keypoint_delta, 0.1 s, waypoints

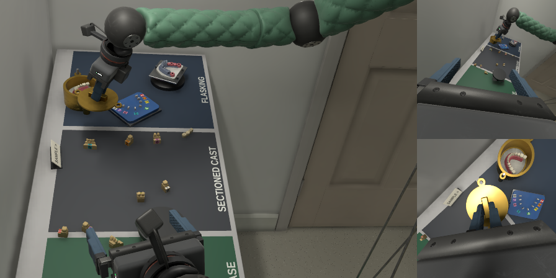R -172 822 1094, -30 95 11, 36 0 93, 13. L -35 622 521, -37 36 86, 92 2 39, 110. Camera 948, 7 65 76, 99 -11 0

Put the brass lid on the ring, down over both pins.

R479499526503500524510500508 L500500500500500501500500501
